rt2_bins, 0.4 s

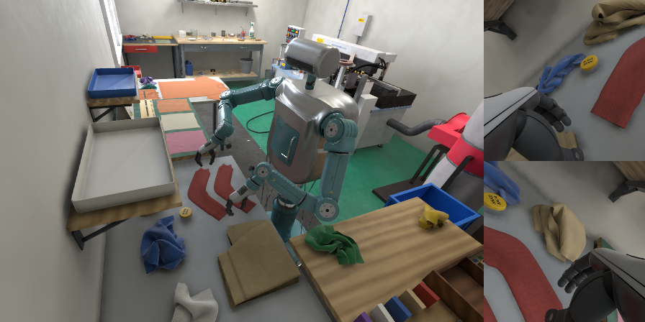R 479 -161 99, 0 0 -100, 99 -11 0, 37, tips 15 22 124, 21 73 125, 4 74 125. L 433 184 86, 0 0 -100, -99 -15 0, 37, tips 15 -22 124, 21 -73 125, 4 -74 125. Base. Camera 721 805 860, -34 -73 -59, -92 37 7

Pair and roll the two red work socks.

0 129 106 102 129 127 124 149 128 128 128 128 128 128 128 128 128 149 92 109 128 130 133 150 128 128 128 128 128 128 128 128 128 128 128 128
